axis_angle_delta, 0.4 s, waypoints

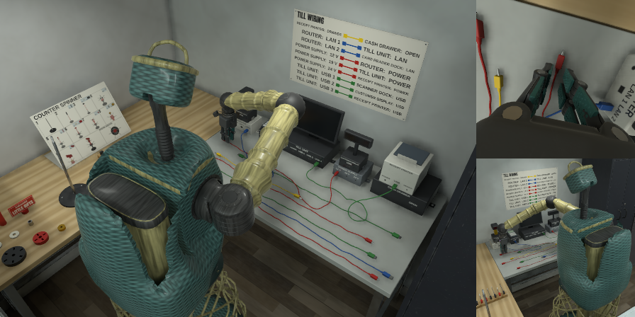R 743 291 39, 2 8 -100, 98 -17 0, 22. Base. Camera -584 -715 1314, 62 44 -65, 56 -83 -3

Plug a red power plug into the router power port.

position: 0.1 0.3 -2.0; rotation: 0.16 -0.10 0.98 0.4
base: 0.0 0.0 0.0
